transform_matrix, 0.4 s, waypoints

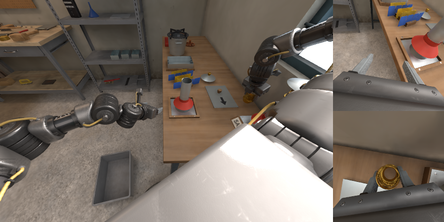R 268 -714 65, -5 -42 -91, -99 13 0, 50. L 498 -192 56, 46 -66 -59, -82 -57 0, 83. Base. Camera 116 -42 503, 55 -34 -77, -53 -85 0
right matrix: -0.116 -0.992 -0.053 0.268 -0.899 0.127 -0.418 -0.714 0.421 -0.001 -0.907 0.065; gripper: 0.050
left matrix: 0.339 -0.819 0.462 0.498 -0.489 -0.573 -0.658 -0.192 0.804 -0.003 -0.595 0.056; gripper: 0.083
base: 0.000 0.000 0.000

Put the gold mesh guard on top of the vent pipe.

right matrix: 0.298 -0.943 0.145 0.323 -0.857 -0.332 -0.396 -0.613 0.421 -0.006 -0.907 0.140; gripper: 0.046
left matrix: 0.339 -0.820 0.462 0.498 -0.488 -0.573 -0.658 -0.192 0.804 -0.003 -0.594 0.056
